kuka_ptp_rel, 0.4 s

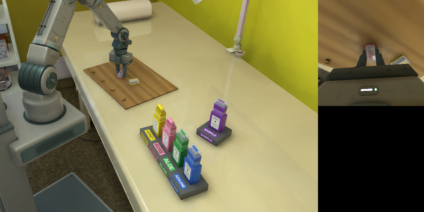R joints -27 40 -18 106 20 36 -29, 547 109 25, 0 0 -100, 43 -90 0, 24. Torso joints 514. Base. Camera -377 -1025 886, 59 55 -59, 70 -71 4

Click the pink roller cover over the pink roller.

PTP_REL {A1 0.66, A2 -5.16, A3 -1.29, A4 1.76, A5 -2.33, A6 3.27, A7 -1.18}
GRIP(18.2)
